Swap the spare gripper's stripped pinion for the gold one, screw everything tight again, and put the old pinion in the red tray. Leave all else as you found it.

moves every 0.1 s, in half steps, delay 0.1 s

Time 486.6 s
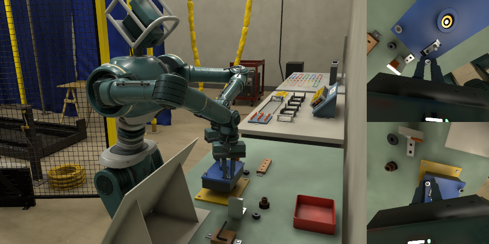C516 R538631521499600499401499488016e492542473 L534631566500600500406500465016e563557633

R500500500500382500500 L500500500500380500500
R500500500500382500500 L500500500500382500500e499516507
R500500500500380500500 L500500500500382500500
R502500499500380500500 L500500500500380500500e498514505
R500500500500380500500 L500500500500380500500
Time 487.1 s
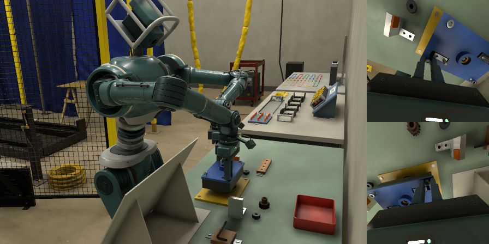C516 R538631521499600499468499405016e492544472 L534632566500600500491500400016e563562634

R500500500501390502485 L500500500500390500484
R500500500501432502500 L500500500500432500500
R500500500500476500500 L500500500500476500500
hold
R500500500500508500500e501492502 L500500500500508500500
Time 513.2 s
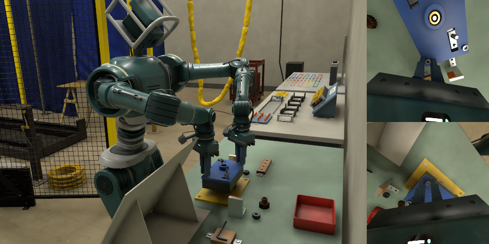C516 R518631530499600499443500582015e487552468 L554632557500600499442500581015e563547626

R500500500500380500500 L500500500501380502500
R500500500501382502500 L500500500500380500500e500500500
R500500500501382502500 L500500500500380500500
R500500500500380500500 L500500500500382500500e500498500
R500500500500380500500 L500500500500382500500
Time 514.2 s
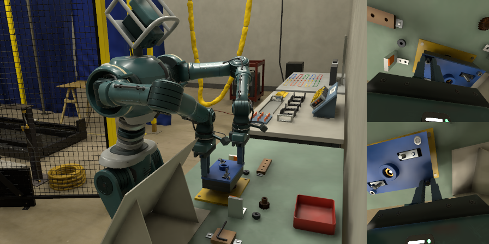C516 R518631530500600499471499404015e489545470 L554632557500600499472499404015e563545625

R500500500498382501500 L500500500501380502500e500500500
R500500500501382502500 L500500500500380500500
R500500500501388502485 L500500500499390498485e499492498
R500500500500430500500 L498500501500432500500
L500500500500476500500
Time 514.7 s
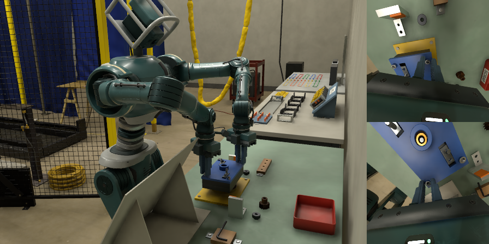C516 R518631530499600499573500431015e489543470 L554632557500600500573500432014e563546625

R498498501500496500500
R500498500500508500500 L500500500500508500500
R500500500500550500500 L500500500500550500500
R500500500500596500500e500502500 L500500500500594500500
R500500500500616500500 L500500500500616500500
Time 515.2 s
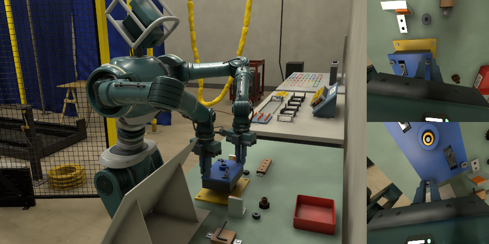C516 R518631530499600499569500428012e489543470 L554632557500600500570500428012e563546625

R500500500500618500500 L500500500500620500500e500500500
R500498500499618498500 L500500500500618500500
R500498500499620498500 L500500500500618500500e500498500
R500498500500620500500 L498500501500620500500
R500498500500620500500 L498500501500620500500e500498500
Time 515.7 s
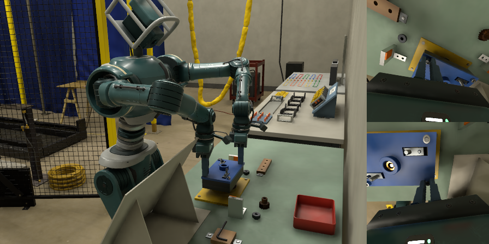C516 R518631530499600499466499406012e489546469 L554632556500600500468500405012e563546625

R500498500500618500500 L499500503500618500500
R499498498500618500500e496506497 L499500503500618500500
R499498498500620500500 L501500502500620500500e500498500
R499498498500620500500 L501500502500620500500
R499498498500620500500 L501500502502618499500
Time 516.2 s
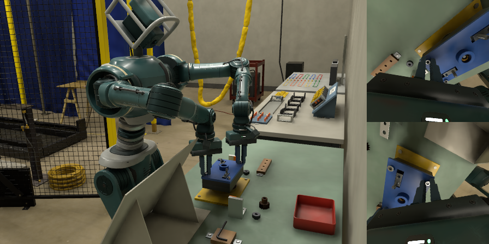C516 R518632531499600499401499489012e488548468 L554632556500600499401500489012e563546625

R499498498500620500500 L501500502499618498500e499496498
R499498498498618501500e496508495 L501500502499620498500
R499498498498618501500 L501500502501620497500
R499498498498620501500 L503500501501618497500
R497498499500620500500 L503500501499618498500
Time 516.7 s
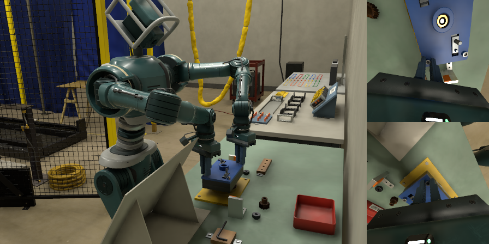C516 R518632530499600499447500585012e487552468 L554632556500600499447500585012e563546625

R497498499500620500500e496508497 L503500501500620500500e500496500
R497498499500618500500 L503500501499620498500
R497498499500618500500 L503500501499618498500
R497498499500620500500 L503500501499618498500e500498500
R498498501500620500500 L502500499499620498500
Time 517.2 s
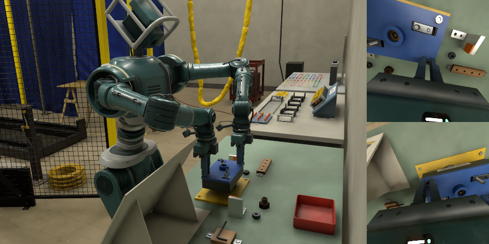C516 R518632530500600499553501585012e486556467 L554632557499600500553501585012e563547625

R498498501500610500500e497512499 L502500499499612498500
R500498500500568500500 L502500499500568500500
R500498500500524500500 L502500499500524500500
hold
hold
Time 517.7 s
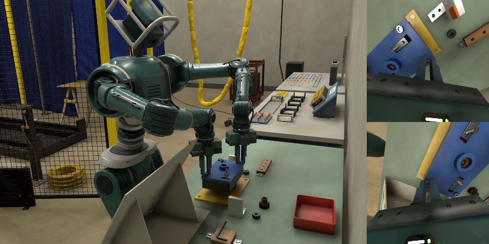C516 R518632530499600499597501525012e485559466 L554632557500600500597500525012e563547625

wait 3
R500496500
hold
hold
R500496500500500500510 L502500499500500500510
R500496500500500500504 L502500499499500498504
hold
hold
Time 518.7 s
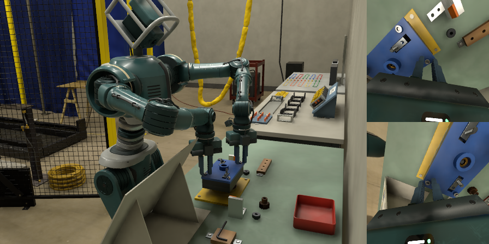C516 R518631530500600499597501525016e485559466 L555632557500600500597500525020e563547625

R500500500501474502500 L500498500500472500500
R500500500501426502500 L500498500501424502500e500498500
R500500500500394500500 L500500500501392502500
R500500500500382500500 L500500500500382500500e499496498
R500500500500380500500e506482504 L500500500500382500500
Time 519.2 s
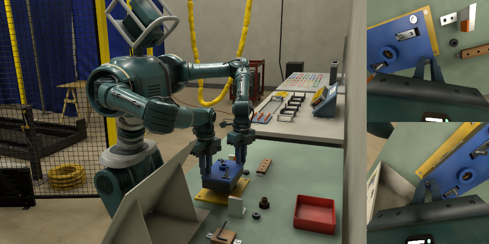C516 R518631530499600499575501566016e485557466 L554632557500600500574500567016e563547625

R500500500500380500500 L499500498500382500500
R500500500500382500500 L500500500500380500500
R498500501500382500500e504484503 L498500501500380500500e500502500
R500500500500380500500 L500500500500382500500
R500500500500380500500 L500500500500382500500e500498500
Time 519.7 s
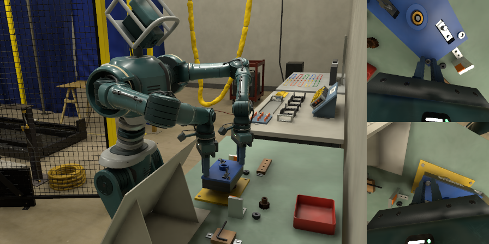C516 R518631530499600499473501596016e487553467 L554632557500600500472500596016e563547625

R500500500500382500500 L500500500500380500500
R500498500500382500500 L500500500500380500500e500498500
R500500500500380500500 L500500500500382500500
R500500500500380500500e504486503 L500500500500382500500e499494498
R500500500500382500500 L500500500500380500500
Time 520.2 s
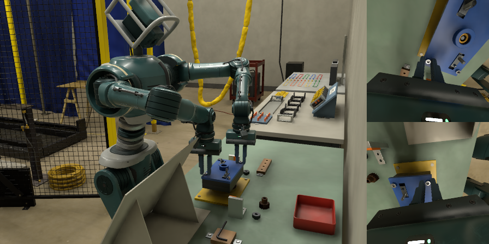C516 R518631530499600499402500518016e487550468 L554632557500600500401500517016e563547625

R500500500498382501500 L500498500500380500500
R500500500499380503500e505484506 L498500501499380503500e501500497
R500500500501380502500 L500500500498382501500
R500500500500382500500 L500500500500382500500
R500500500500382500500 L500500500500380500500e500502500
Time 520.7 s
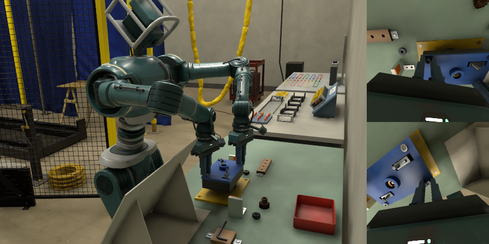C516 R518631530499600499442499419016e489546469 L554632557500600499442500418016e563546625

R500500500500380500500 L500500500500380500500
R500500500500380500500e504486505 L500500500500382500500e498496501
R500500500500380500500 L500500500500382500500
R500500500500380500500 L500500500500380500500e500498500
R500498500498408501484 L500500500500408500484
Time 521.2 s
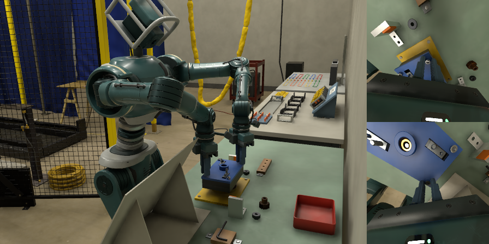C516 R518631530499600499548500412016e489543470 L554632557500600500548500412016e563546625

R500500500498456501500 L500500500500456500500
hold
hold
R500500500500528500500 L500500500498526501500
R500500500500574500500 L500500500498574501500e499494498
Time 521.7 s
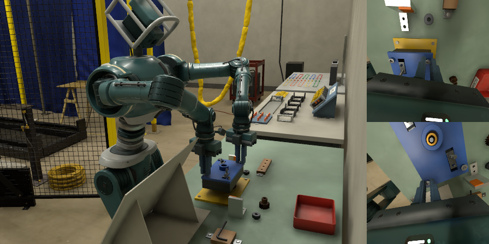C516 R518631530499600499580500439011e490542471 L554632557500600500580500440012e563546625

R500500500500606500500 L500500500500606500500
R500500500502616499500e496508495 L500500500500616500500
R500500500502618499500 L500500500500618500500
R500500500500620500500 L500500500499620498500e500500500
R500500500500618500500 L500500500499620498500
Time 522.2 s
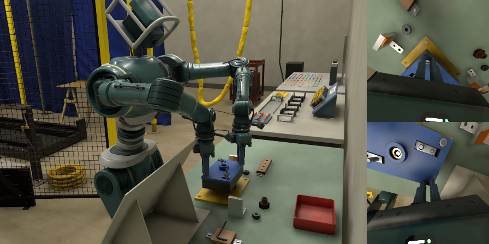C516 R518631530499600499500499400011e489545470 L554632556500600500501500400012e563546625

R500500500499618498500 L498500501500618500500
R500500500499618498500e499506498 L498500501500618500500e499498498
R500500500500618500500 L499500503500618500500
R499500498500618500500 L501500502502618499500
R499500498500620500500e496510497 L501500502502618499500e500496500
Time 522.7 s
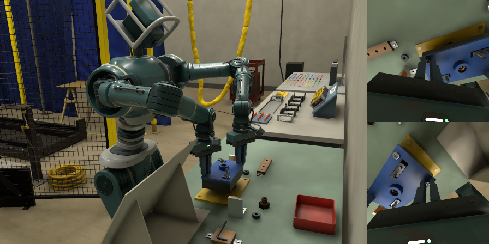C516 R518631530499600499410499456010e488547469 L554632556500600499411499455012e563546625

R499500498500620500500 L501500502502618499500
R499500498500618500500 L501500502502618499500
R499500498500618500500 L501500502499618498500e500500500
R499500498500618500500 L501500502499618498500
R499500498500618500500e498508501 L501500502499618498500e499494498
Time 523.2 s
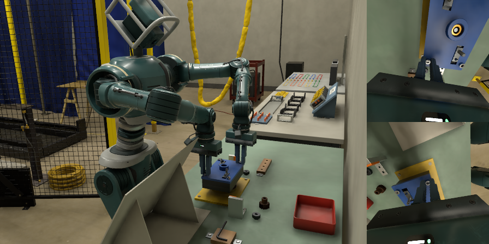C516 R518631530499600499421500561010e487551468 L554632556500600499420500560012e563547625

R499500498500620500500 L503500501502618499500
R499500498500618500500 L503500501501618497500
R499500498498618501500 L503500501499620498500e500500500
R499500498498618501500 L503500501500620500500
R499500498500620500500 L503500501500618500500
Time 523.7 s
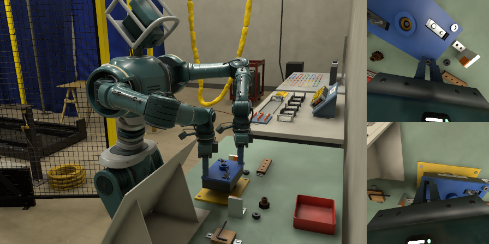C516 R518631530499600499520501598010e486554467 L554632557500600500519500598012e563547625

R500500500500594500500e497508499 L500500500500592500500e499500498
R500500500500546500500 L501500502500546500500
L501500502
hold
hold
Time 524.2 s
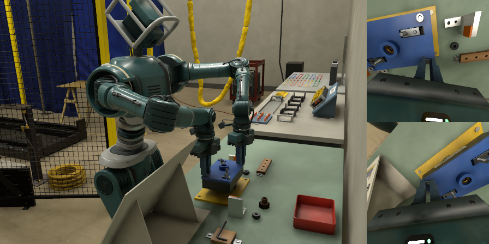C516 R518631530499600499574501567011e486556467 L554632556499600499574501568012e563547625

hold
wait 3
R500502500500552500500 L501500502499550498500
R500502500500592500500 L501500502499592498500e500500500
R500502500500570500500 L501500502502570499500
hold
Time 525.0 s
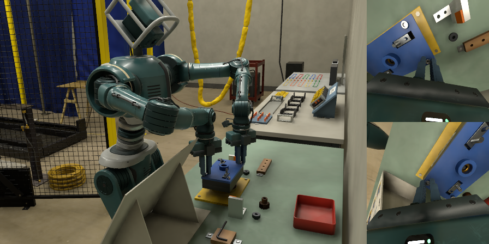C516 R518631530499600499594501533012e485558466 L554632557500600499594500533012e563547626

R500502500500506500500 L502500499500504500500
hold
hold
R500502500500500500510 L502500499500500500510
R500502500500500500508 L502500499500500500508
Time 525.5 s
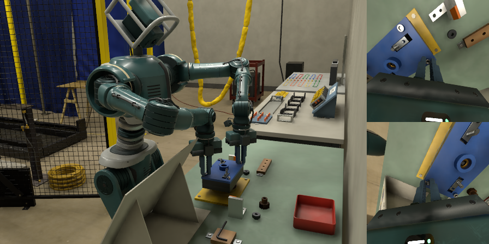C516 R518631530499600499596501527013e485559466 L554632557500600500596500528012e563547625

R500500500 L500500500
hold
R500494500 L500494500
R500468500500496500500 L500466500500498500500
R504442498500486500515 L497442504500488500500
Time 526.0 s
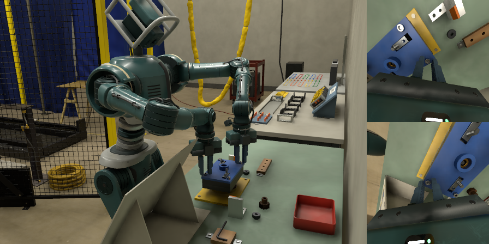C516 R518631530499600499596501527020e485558466 L554632557500600500596500528020e563547625

R513454490500452500500 L496454515500454500500e498470519
R523482483500416500500 L497480526500418500515e498480525
R529496478500400500500 L497494528500400500500e498486525
R529498478500396500500 L496500530500396500500e498492525
R527498478500396500500 L495500531500396500500e498496525
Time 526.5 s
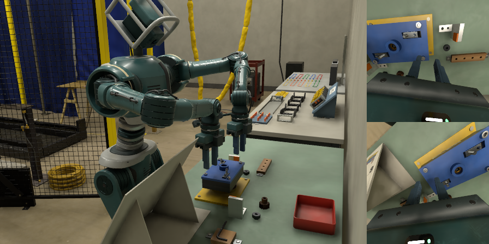C516 R523623526499600499561501579035e484553465 L554623562500600499561500579035e563540631

R527500478498396501500 L494500529501398502500e498496525
R529500478498396501500 L496500529501398502500e498494523
R530500479500396500500 L496500530500396500500
R527500478500396500500 L496500530500396500500
R526500475500396500500 L496500529500398500500
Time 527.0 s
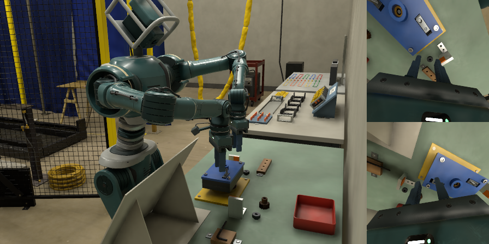C516 R531622521499600499468501595035e484551465 L552622570500600499469501595035e562539639

R522500468500396500500e494492496 L496500529500398500500e495492522
R522500461500396500500 L496500530501396502500
R520498458500396500500 L495500531501396502500
R517498457500396500500 L495500531500398500500
R516500453500396500500 L496500529500398500500e493496528
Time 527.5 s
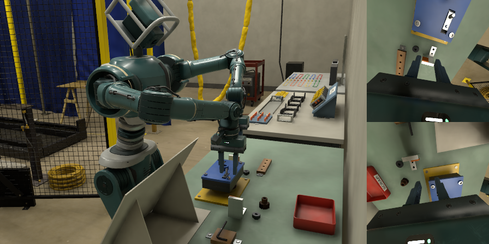C516 R537622511499600499404499527035e482550464 L551622578500600499404500528035e561539647

R516500453500396500500 L496500529501396502500
R518500454498396501500 L496500529501396502500
R518500454498396501500e494494496 L496500530500398500500
R516504455500398500500 L495506531500398500500
R516514457500404500500 L495514527500402500500e493508523
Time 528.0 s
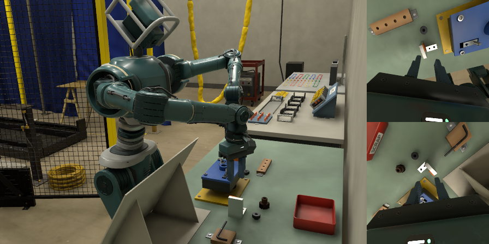C516 R541622498499600499424499435035e479550462 L550622586500600499423500437035e558539655

R511540471501432502500 L498538519501432502500e500514509
R507558486501464502500 L501556511501464502500
R505542496500486500500 L500542504500486500500
R502514499
L499500498
